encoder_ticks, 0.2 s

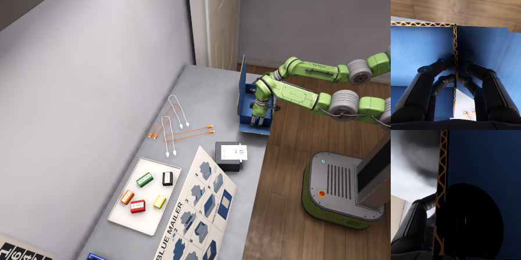R joints -11 -3 46 59 14 -69 -64, 683 -95 36, 69 6 -72, -9 100 0, 5, tips 19 -11 145, 18 11 144, -18 10 145, -18 -10 145. L joints -7 21 50 26 37 -115 -40, 631 134 32, 7 1 -100, -9 100 0, 0, tips 18 7 146, 18 -5 146, -18 -7 145, -18 6 145. Torso joints 685. Base. Camera 579 966 1036, 27 -55 -79, -94 -32 -9
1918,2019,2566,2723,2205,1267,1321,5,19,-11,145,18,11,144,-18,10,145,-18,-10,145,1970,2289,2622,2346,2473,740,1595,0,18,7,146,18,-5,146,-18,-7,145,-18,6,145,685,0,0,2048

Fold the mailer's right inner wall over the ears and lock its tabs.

1918,2024,2564,2719,2205,1268,1321,0,19,-6,143,18,5,142,-18,-1,140,-18,2,140,1971,2310,2584,2332,2461,762,1582,0,19,-9,138,18,19,133,-18,14,134,-18,-16,133,684,0,0,2048
